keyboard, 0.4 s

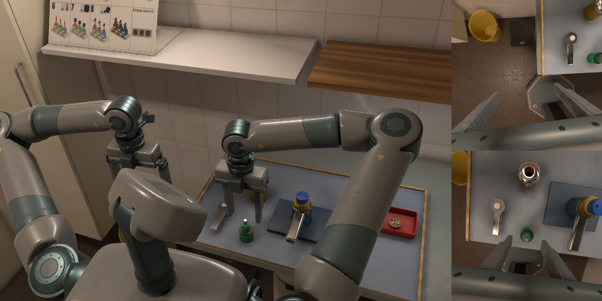R -20 853 793, 0 100 0, 93 0 -38, 68. L -285 790 831, 0 100 0, 96 0 -29, 128. Camera 965, -5 62 78, 100 8 0

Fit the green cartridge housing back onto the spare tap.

R> a1 f23
